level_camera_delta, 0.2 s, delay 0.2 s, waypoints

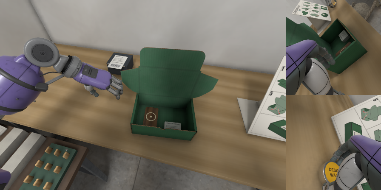R 593 483 85, 14 98 11, -53 -2 85, 49, tips 15 16 124, 21 79 125, 4 80 125, -12 74 122. L -132 367 314, 8 97 23, -99 5 10, 68, tips 15 -5 124, 21 -88 125, 4 -88 125, -13 -89 121. Base. Camera 505, 0 76 65, 100 0 0

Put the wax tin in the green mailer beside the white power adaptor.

R478432511500499500485t501518497i499487498m500492499r500499500 L500500500500500500501t500500500i500500500m500499500 B500500500
